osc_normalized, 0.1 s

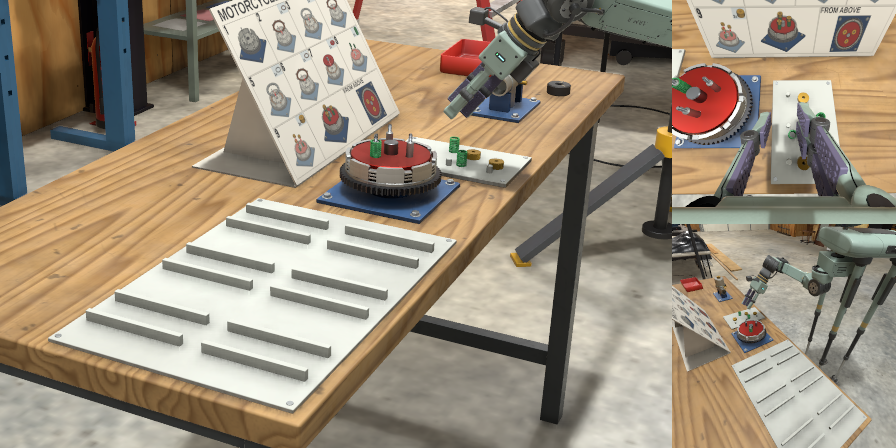R 678 70 109, 56 23 -79, 38 -93 0, 32. Base. Camera -447 1326 626, 69 -61 -40, -66 -75 2

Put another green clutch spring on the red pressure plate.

[0.002, -0.021, -0.076, 0.007, -0.007, -0.051, 0.46, 0.000, 0.000, 0.000]
